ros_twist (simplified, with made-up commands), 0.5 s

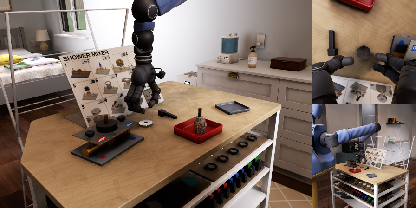R 771 -91 64, 0 2 -100, 7 100 2, 48, tips 0 -36 159, 15 35 160, -15 34 160. Camera 233 694 420, 50 -80 -33, -85 -52 -4

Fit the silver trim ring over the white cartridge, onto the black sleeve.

twist: {linear: {x: 0.002, y: -0.001, z: -0.097}, angular: {x: 0.00, y: 0.00, z: 0.00}}
gripper: {position: 0.049}
thumb: {thumb_x: 0.000, thumb_y: 0.000, thumb_z: 0.000}
index: {index_x: 0.000, index_y: 0.000, index_z: 0.000}
middle: {middle_x: 0.000, middle_y: 0.000, middle_z: 0.000}
